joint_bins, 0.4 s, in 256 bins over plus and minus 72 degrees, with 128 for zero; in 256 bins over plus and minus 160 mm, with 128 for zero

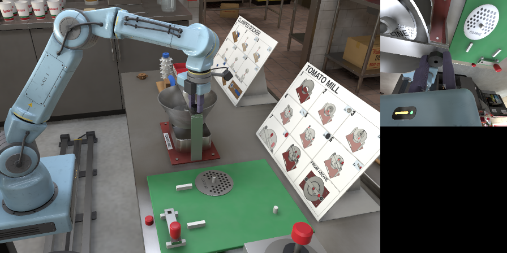R joints -17 30 -38 77 -10 95 105, 596 -58 194, 0 0 -100, 44 -90 0, 25. Torso joints 444. Base. Camera 381 -883 660, 19 83 -53, 98 -22 0

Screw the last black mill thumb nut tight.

120 130 113 131 135 130 167 55 128 128 128 128
